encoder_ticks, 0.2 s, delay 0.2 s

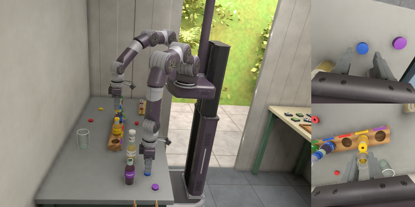R joints -44 52 25 52 0 51 45, 431 175 216, 0 -1 -100, 1 100 -1, 25. L joints 56 61 25 91 0 3 -56, 257 479 48, 0 0 -100, 0 100 0, 50. Torso joints 825. Base. Camera 334 1348 744, -9 -92 -39, -99 7 8
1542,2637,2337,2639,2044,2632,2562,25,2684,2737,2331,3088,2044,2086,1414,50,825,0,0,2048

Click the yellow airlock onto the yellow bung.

1543,2680,2343,2620,2043,2601,2561,0,2684,2737,2331,3088,2044,2086,1413,50,825,0,0,2048
